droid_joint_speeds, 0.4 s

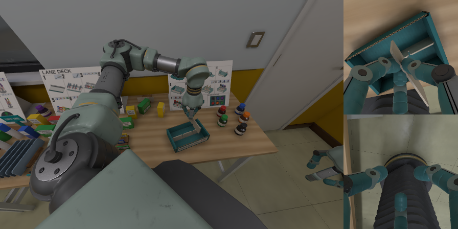R joints 97 49 -95 106 -120 108 -3, 483 -253 989, 0 0 -100, -90 -44 0, 40, tips 0 -28 147, 24 14 146, -24 14 147. L joints 102 49 -102 116 -116 99 10, 449 226 978, 3 -1 -100, 89 -45 3, 0, tips 0 10 147, 6 -4 146, -5 -4 146. Torso joints 374. Base. Head 39 47. Camera 88 49 1408, 52 43 -73, 64 -77 0

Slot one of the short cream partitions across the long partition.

[0.00, 0.01, 0.00, 0.00, 0.00, 0.00, 0.00, 0.72, 0.000, 0.000, 0.000, 0.000, 0.000, 0.000, 0.000, 0.000, 0.000, -0.16, -0.04, -0.04, 0.00, -0.11, -0.13, 0.10, 0.99, 0.000, 0.000, 0.000, 0.000, 0.000, 0.000, 0.000, 0.000, 0.000, 0.001, 0.000, 0.000, 0.000, 0.00, 0.00]
